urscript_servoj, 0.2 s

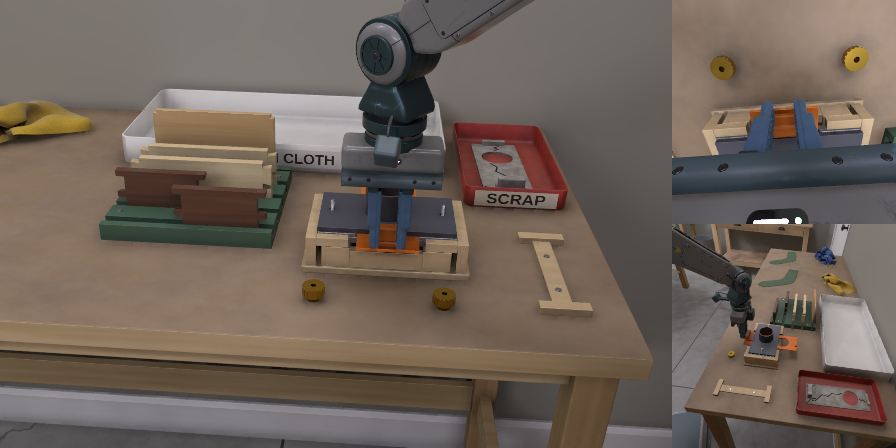R joints 9 29 33 105 -20 52 53, 531 136 71, 1 0 -100, 35 94 0, 20. Torso joints 434. Camera -187 422 496, 84 -26 -47, -28 -96 2
servoj([0.1578, 0.5049, 0.5726, 1.8263, -0.3468, 0.9069, 0.9287])
rq_move(210)
set_torso([0.434])

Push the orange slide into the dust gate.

servoj([0.1682, 0.4705, 0.5870, 1.8257, -0.3255, 0.9366, 0.9088])
